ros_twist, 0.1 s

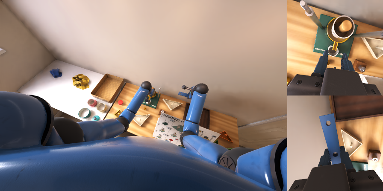R 560 -315 246, 33 -8 -94, -92 18 -34, 28. L 561 31 174, 26 -10 -96, -15 -99 6, 36. Base. Camera 96 10 962, 49 8 -87, 15 -99 0

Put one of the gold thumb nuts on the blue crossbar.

right_twist: {linear: {x: 0.064, y: 0.231, z: 0.036}, angular: {x: 0.19, y: -0.02, z: 0.06}}
right_gripper: {position: 0.020}
left_twist: {linear: {x: -0.152, y: 0.033, z: -0.162}, angular: {x: -0.03, y: 0.33, z: 0.38}}
left_gripper: {position: 0.053}
cmd_vel: {linear: {x: 0.000, y: 0.000}, angular: {z: 0.00}}
